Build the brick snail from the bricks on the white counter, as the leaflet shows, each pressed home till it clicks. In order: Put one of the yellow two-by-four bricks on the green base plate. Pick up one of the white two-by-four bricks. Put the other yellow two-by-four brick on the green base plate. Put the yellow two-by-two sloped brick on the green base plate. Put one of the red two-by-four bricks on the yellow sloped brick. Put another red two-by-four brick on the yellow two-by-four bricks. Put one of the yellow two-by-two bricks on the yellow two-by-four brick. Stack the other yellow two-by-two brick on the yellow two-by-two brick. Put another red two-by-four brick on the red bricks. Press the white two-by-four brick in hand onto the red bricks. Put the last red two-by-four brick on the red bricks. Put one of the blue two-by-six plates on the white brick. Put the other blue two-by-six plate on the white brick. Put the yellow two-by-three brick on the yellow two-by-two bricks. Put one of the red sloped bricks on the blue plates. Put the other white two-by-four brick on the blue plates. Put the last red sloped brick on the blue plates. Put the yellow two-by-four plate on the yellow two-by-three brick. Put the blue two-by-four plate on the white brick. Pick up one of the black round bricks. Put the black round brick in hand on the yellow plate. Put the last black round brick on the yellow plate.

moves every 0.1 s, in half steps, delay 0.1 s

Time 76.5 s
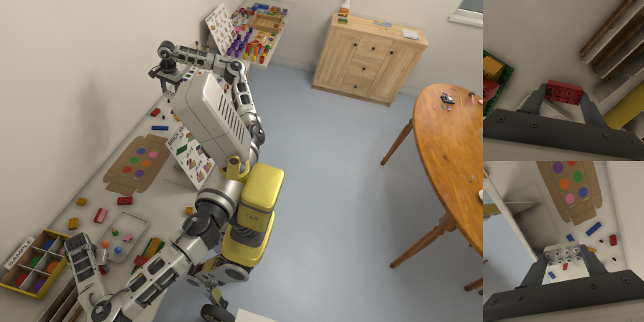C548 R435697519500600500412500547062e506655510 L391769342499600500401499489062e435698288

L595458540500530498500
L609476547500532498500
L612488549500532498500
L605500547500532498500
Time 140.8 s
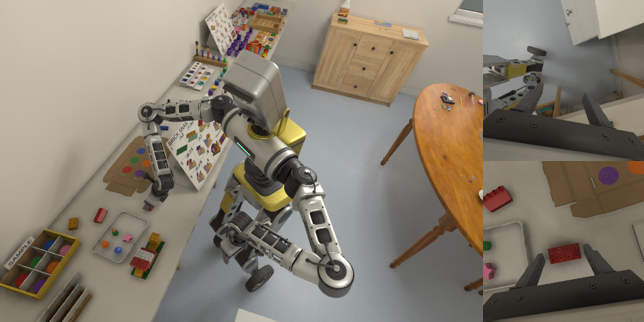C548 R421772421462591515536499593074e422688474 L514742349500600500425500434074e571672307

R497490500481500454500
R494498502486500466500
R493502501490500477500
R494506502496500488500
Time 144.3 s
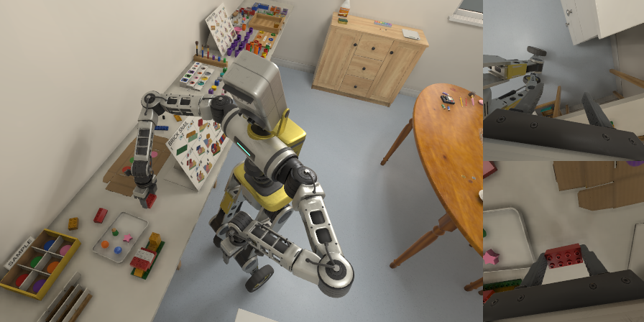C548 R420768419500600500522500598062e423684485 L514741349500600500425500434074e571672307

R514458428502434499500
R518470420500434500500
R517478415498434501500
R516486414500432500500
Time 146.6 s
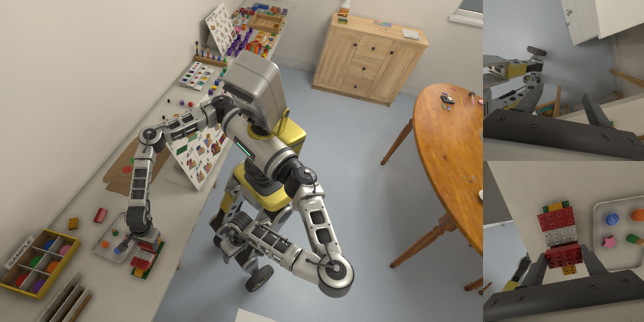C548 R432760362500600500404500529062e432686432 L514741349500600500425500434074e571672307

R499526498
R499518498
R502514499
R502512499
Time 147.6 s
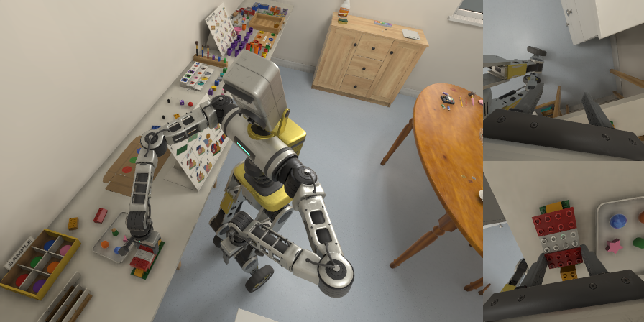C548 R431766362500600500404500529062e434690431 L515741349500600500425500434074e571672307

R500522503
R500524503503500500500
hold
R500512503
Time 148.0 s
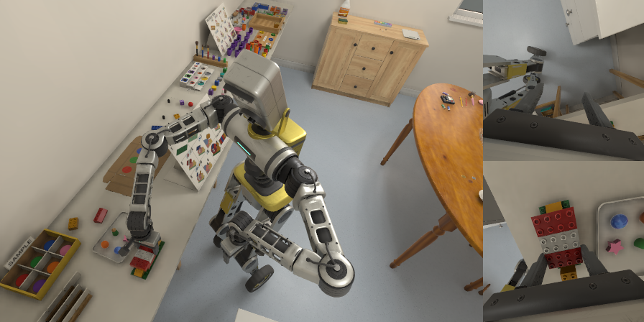C548 R431767362500600500404500529062e434690430 L515741349500600500425500434074e571671307

R498504501500500500500
R500502500
hold
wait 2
R500500500500500500512
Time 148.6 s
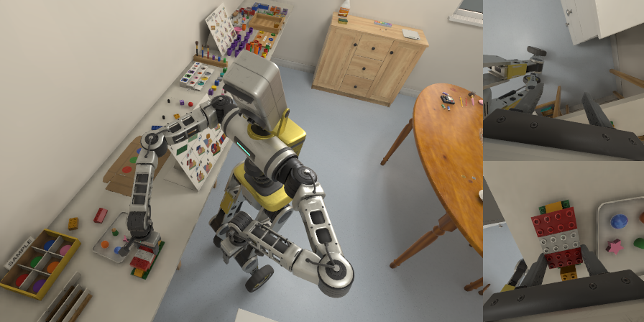C548 R431767362500600500404500529062e434690430 L515741349500600500425500434074e571672307

hold
hold
hold
R498492501
R500480503499500498500
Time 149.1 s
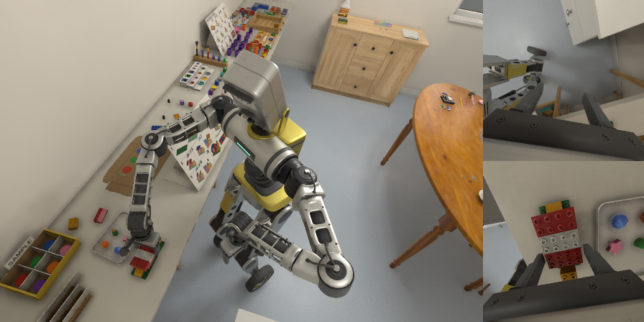C548 R431767362500600500404500529074e434690430 L514741349500600500425500434074e571672307

R501466517494502489500
R502458542489504476500
R499458570490512467500e454488600
R499464595491520466500e457490616
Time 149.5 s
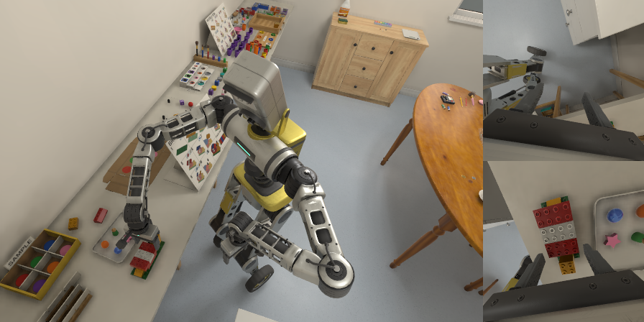C548 R432761366509600496405510530074e429688438 L515741349500600500425500434074e572672307

R497474612496526470536e467492629
R494486622502530473500
R493496623505532478500
R491502624508534484500
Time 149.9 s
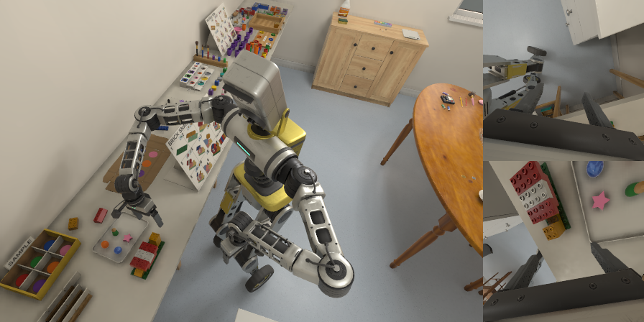C548 R431755389529595488417531546110e422686465 L514741349500600500425500434074e572672307

R491506624510536487500
R491508624508536488500
R492508626505536491500
R494508625504534492500
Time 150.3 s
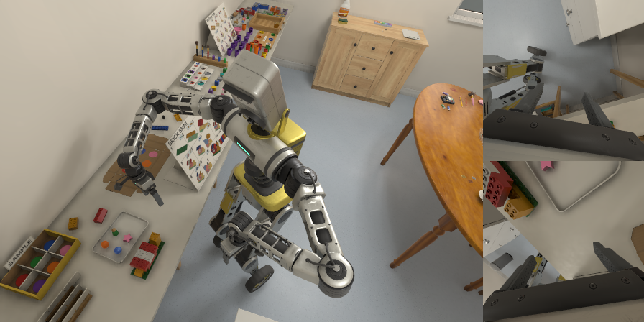C548 R429755415535593484435536567110e425684492 L514741349500600500425500434074e572672307

R494508622502534493500
R496508621501534494500
R499506621501532494500
R502506621503530495500
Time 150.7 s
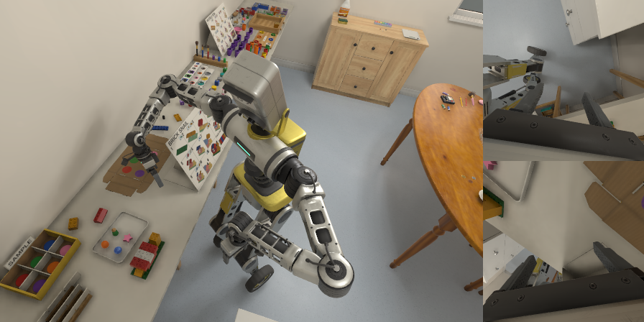C548 R427757442534591476457538582110e437680516 L514741349500600500425500434074e572672307

R503508623506528498500
R506510623507526499500
R510510622510526500500e571472548
R511510624513526500500e573476541
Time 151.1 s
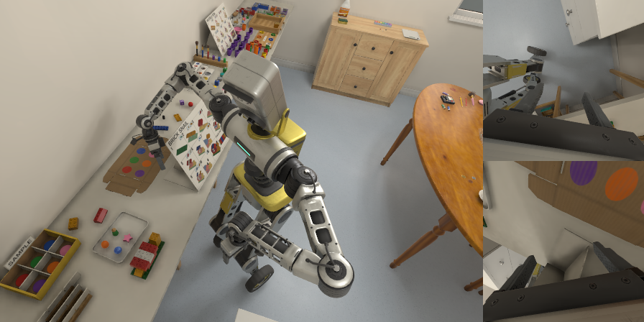C548 R428758469530591472476536590110e454673532 L514741349500600500425500434074e571672307

R514510624517524502500e570476534
R518512626520520502500
R520514625521520504500
R521514626522520505500
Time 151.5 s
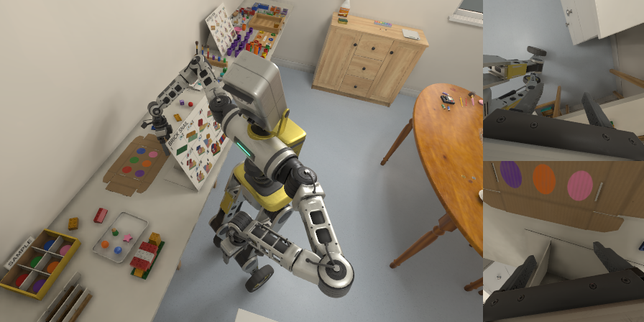C548 R431761496524594477493525597110e469667539 L514741349500600500425500434074e572672307

R521514626522518508500
R522516625523516510500e545480508
R523520622523514513500e545488508
R521522616521512517500
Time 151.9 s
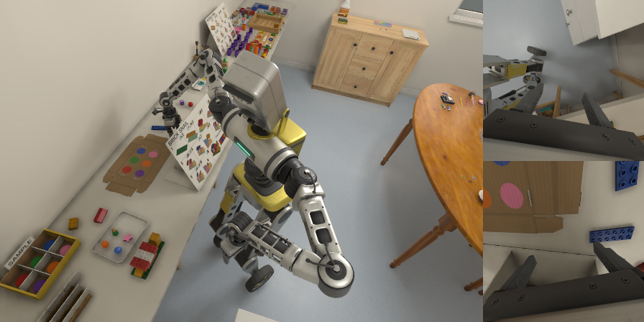C548 R436764524516598490506509599110e479662542 L514741349500600500425500434074e572672307

R519522598515508519500
R513524571506502518500
R507522541501498514500
R501516517501498507500
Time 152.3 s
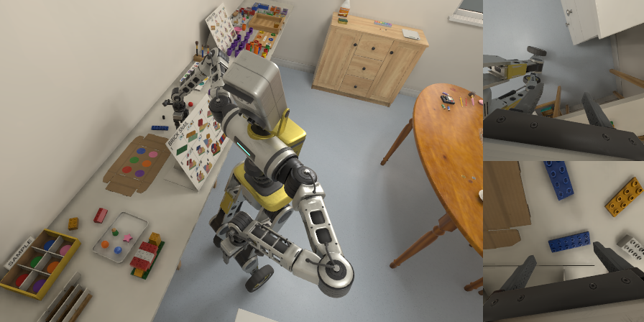C548 R440769545503600500512500599110e487661543 L515741349500600500425500434074e571672307

R500508503
R500504500
hold
hold
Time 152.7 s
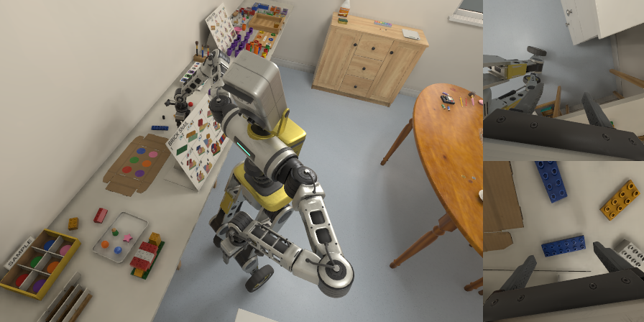C548 R441771547500600500511500599110e488662543 L514741349500600500425500434074e571672307

R499500498
hold
hold
hold
R502514499
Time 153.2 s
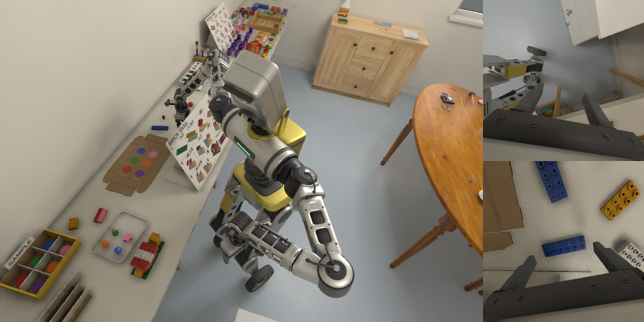C548 R440771547500600500511500599110e488662543 L514741349500600500425500434074e571672307

R502528499
R500534500e486522501
R500532500
R500524500
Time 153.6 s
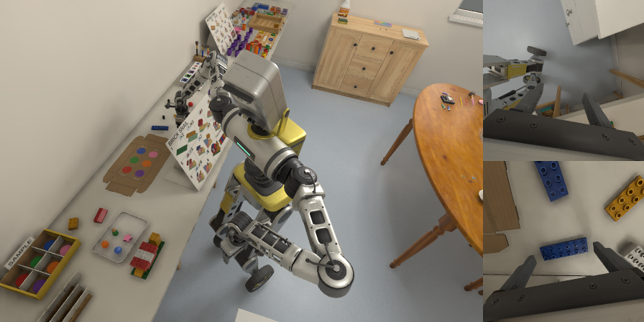C548 R441776547500600500511500599110e485665543 L514741349500600500425500434074e571672307

R500514500
hold
hold
R500500500500500500460
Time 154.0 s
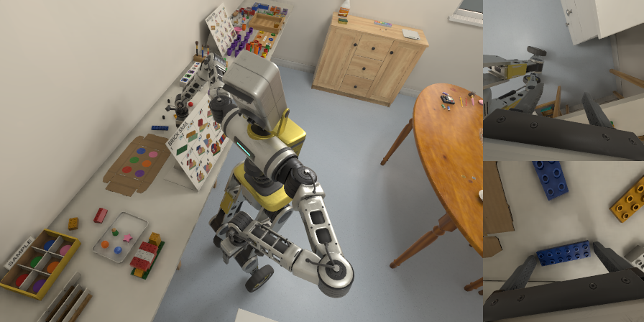C548 R441780547500600500511500599110e483667543 L514741349500600500425500434074e571672307

R500500500500500500460
R500500500500500500460
R500500500500500500490
R500500500500500500490
R500500500500500500490
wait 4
R499482498
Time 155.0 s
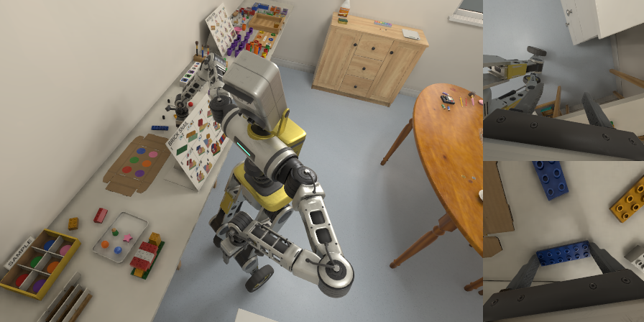C548 R441780547500600500511500599095e483667543 L514741349500600500425500434074e571672307

R495462491
R485446471
R471438444e508472497
R460444420500502500500e491480495
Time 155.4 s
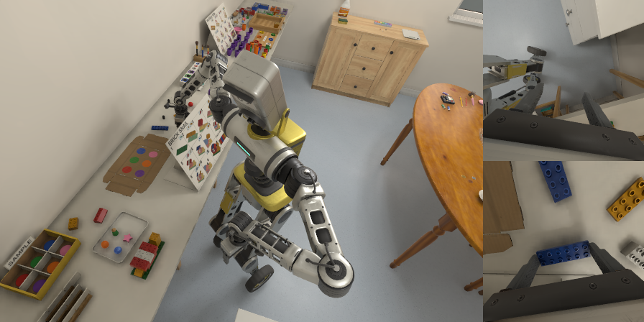C548 R439773544500600500511500599095e485662543 L515741349500600500425500434074e571672307

R453456402500504500500e472490494
R450466392e462504494
R452474388500504500500
R458480385
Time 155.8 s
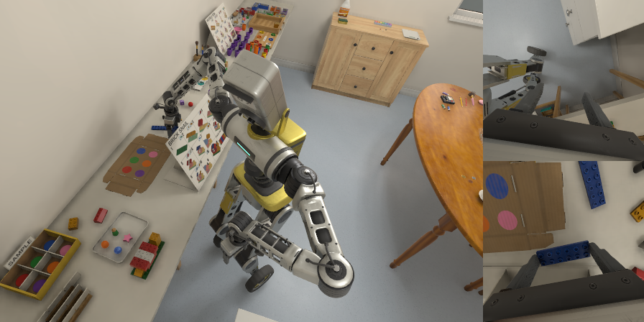C548 R429762524500600500512500599095e481660542 L514741349500600500425500434074e571672307

R461484383497504500500
R464488380497504500500
R468490380500504500500
R473492379500504500500
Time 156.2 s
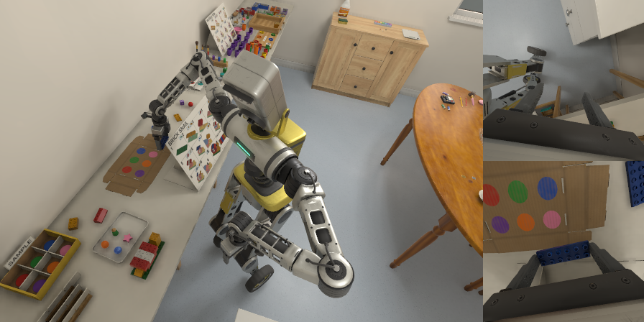C548 R421758498500600500515500599095e467665538 L514741349500600500425500434074e571672307

R476492379498504501500
R480494378498504501500
R484494377500504500500
R487496377500504500500
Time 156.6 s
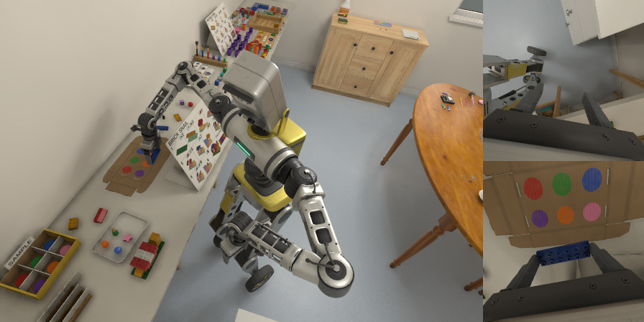C548 R415757472500600500518500598095e450674529 L514741349500600500425500434074e571672307

R490496378498504501500e428536419
R494498377498504501500e435530414
R499498376e440528405
R504500377500504500500
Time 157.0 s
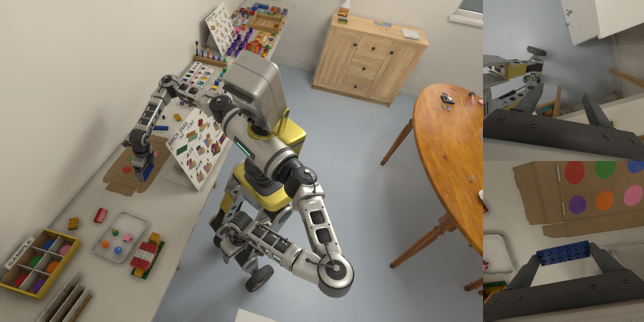C548 R413756445500600500521500598095e434682512 L514741349500600500425500434074e571672307

R507500377
R512500376497504500500
R516498375497504500500
R520500377500504500500
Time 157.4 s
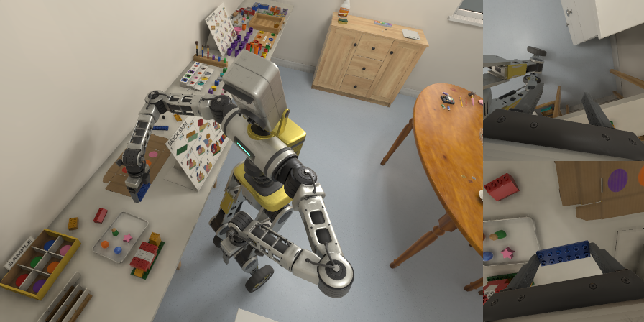C548 R415756418500600500524500597095e425689489 L514741349500600500425500434074e571672307

R524502379
R527502379498502501500e503506385
R530500380498504501500
R534502381498504501500
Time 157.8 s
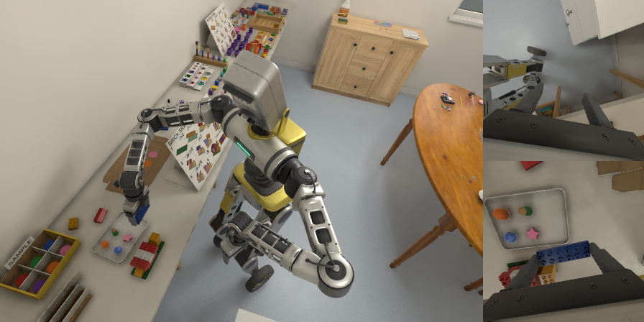C548 R420756392500600500526500597095e423692463 L514741349500600500425500434074e571672307

R539504382
R542504388498502501500
R540506399
R533512426
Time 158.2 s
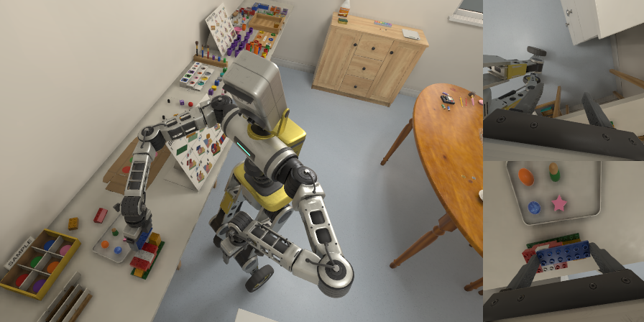C548 R428757366500600500529500596095e431693438 L514741349500600500425500434074e571672307

R523514451
R510516477
R502512493
R500508500
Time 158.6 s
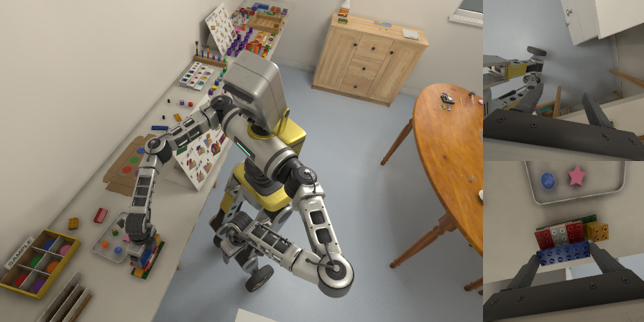C548 R433759354499600500529500596095e438694426 L514741349500600500425500434074e571672307

hold
hold
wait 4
R500506500
R499512498500502500500
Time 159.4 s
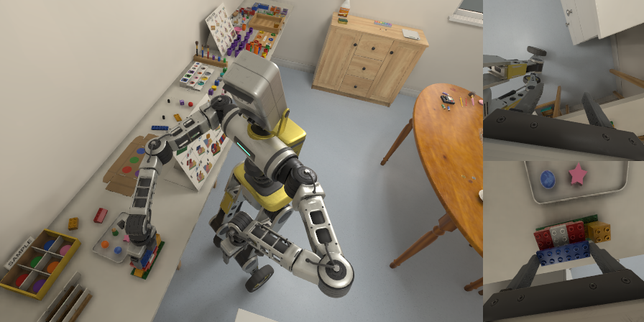C548 R433760354499600500529501596095e439694426 L514741349500600500425500434074e571672307

R499514498
R500512500
R500508500
hold
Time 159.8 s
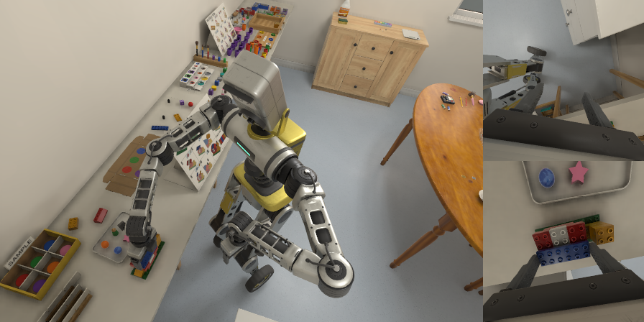C548 R433763354500600500529500596095e439695425 L514741349500600500425500434074e571672307

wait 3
R500502500
R500498500
hold
R500498500
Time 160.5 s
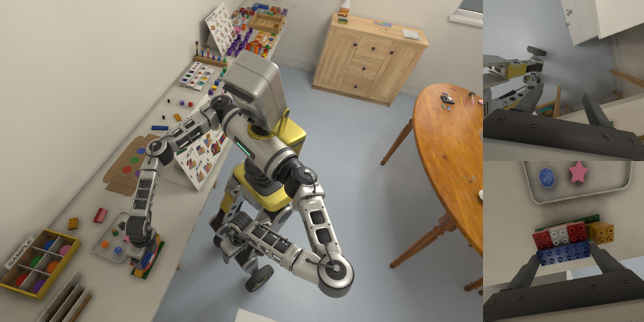C548 R433763354500600500529500596095e439695425 L514742349500600500425500434074e571672307

R501502502
R500506500
R500506500
hold
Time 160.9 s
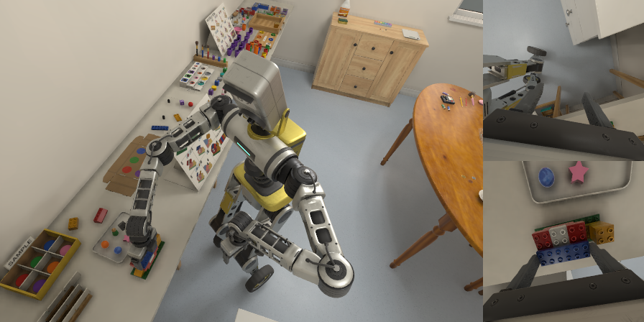C548 R433763354499600500529501596095e439695425 L515741349500600500425500434074e571672307

hold
hold
hold
R500500500
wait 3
R500500500500500500512
hold
hold
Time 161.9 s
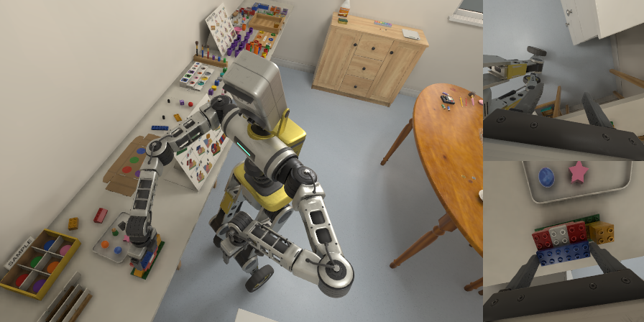C548 R433763354499600500529501596107e439695425 L514741349500600500425500434074e571672307

hold
R500494500
R500480500502498499500
R500472500
hold
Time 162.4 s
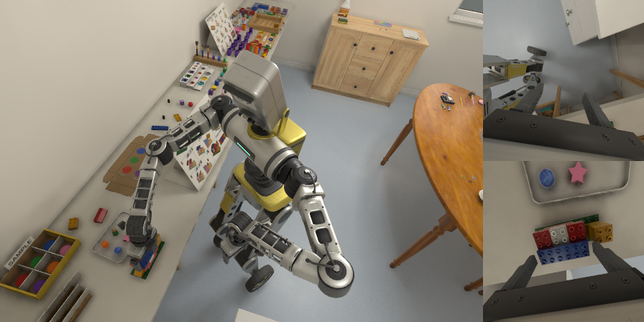C548 R433761354500600500529500596107e439694425 L514741349500600500425500434074e571672307

R500496500
R500500500500500500460
R500500500500500500460
R500500500500500500460
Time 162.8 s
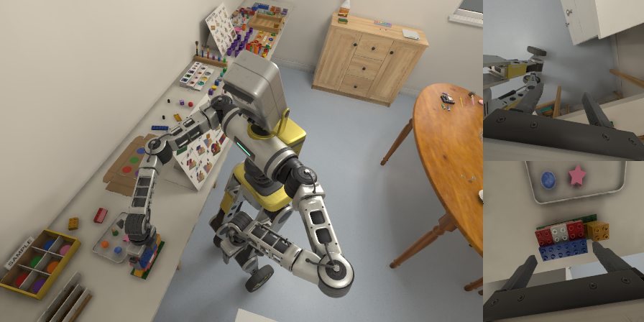C548 R433759354500600500529500596105e439693425 L514741349500600500425500434074e571672307

R500500500500500500460
R500500500500500500460
R500500500500500500464
hold
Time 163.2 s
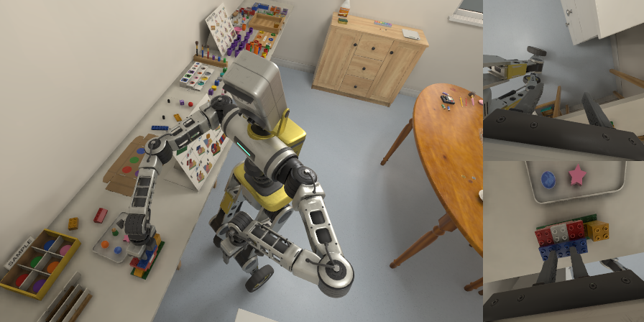C548 R433759354500600500529500596025e439693425 L514741349500600500425500434074e571672307

hold
hold
R500504500
R500508500
R500510500
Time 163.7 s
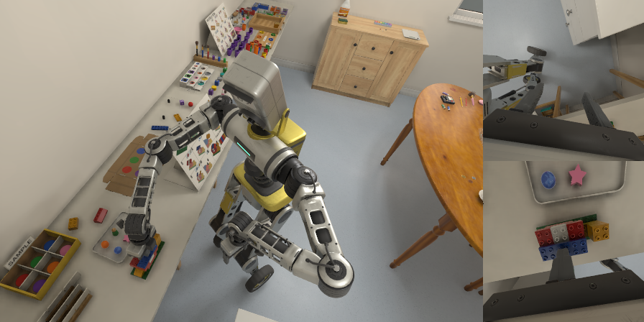C548 R433759354500600500529500596000e439694425 L514741349500600500425500434074e571672307

R500510500
R500518503
R499528506
R499536508502502499500
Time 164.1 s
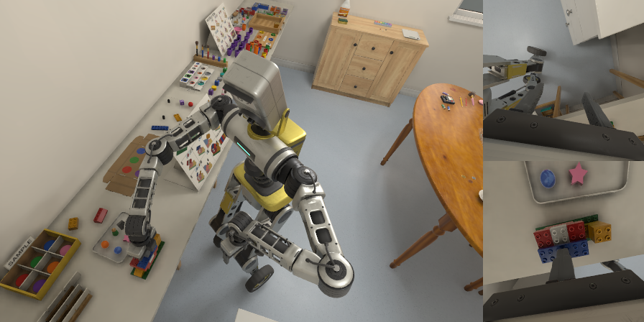C548 R433761354500600500529500596000e439694425 L515741349500600500425500434074e571671307

R499542511505502496500
R499542511
R499540511504500502500
hold
